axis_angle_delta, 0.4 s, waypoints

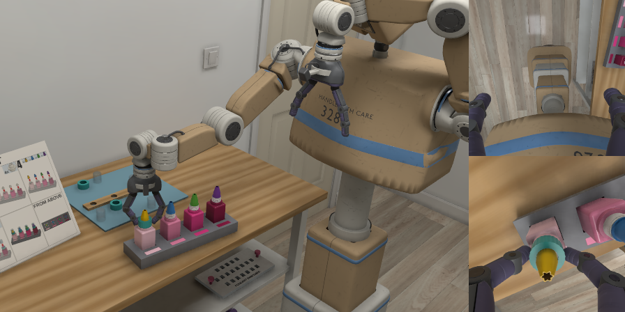R 482 -378 121, -1 0 -100, -86 51 0, 33, tips 0 -25 146, 0 25 147. L 283 19 509, 0 0 -100, 0 -100 0, 126, tips 0 75 146, 0 -74 147. Base. Camera 1281 675 973, -66 -61 -44, -70 71 7

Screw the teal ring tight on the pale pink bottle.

right position: 0.1 -0.1 0.2; rotation: -0.05 -0.08 1.00 25.4; gripper: 5.3; thumb: 0.0 -0.9 0.0; index: 0.0 0.9 0.0
left position: 0.0 0.0 -0.1; rotation: -0.66 -0.75 0.00 0.1
base: 0.0 0.0 0.0
